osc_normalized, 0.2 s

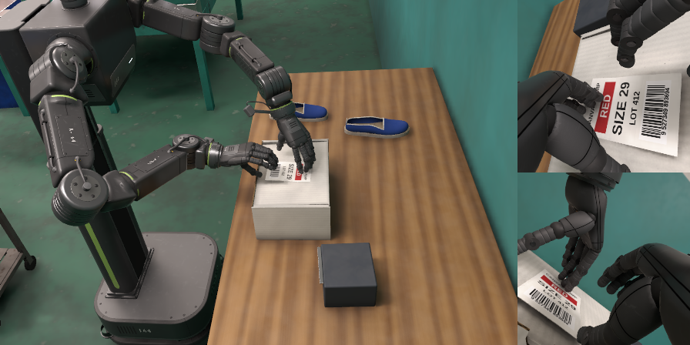R 515 -210 153, 68 1 -73, 73 -1 68, 46, tips 12 10 104, 17 68 106, 3 69 105, -11 69 102, -23 71 92. L 572 -151 134, -9 11 -99, -64 76 14, 81, tips 13 11 103, 17 -89 104, 3 -92 105, -11 -90 102, -24 -88 86. Base. Camera 667 -1110 895, -15 76 -64, 99 10 -10

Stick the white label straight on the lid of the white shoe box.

[0.058, -0.140, -0.017, 0.000, 0.022, 0.001, -0.14, 0.000, 0.000, 0.000, 0.000, 0.000, 0.000, 0.000, 0.000, 0.000, 0.000, 0.000, 0.000, 0.000, 0.000, 0.000, -0.003, -0.006, 0.006, 0.000, 0.000, 0.000, -1.00, 0.000, 0.000, 0.000, 0.000, 0.000, 0.000, 0.005, 0.006, -0.003, 0.000, 0.000, 0.000, 0.000, 0.000, 0.000, 0.000, 0.000, 0.000]
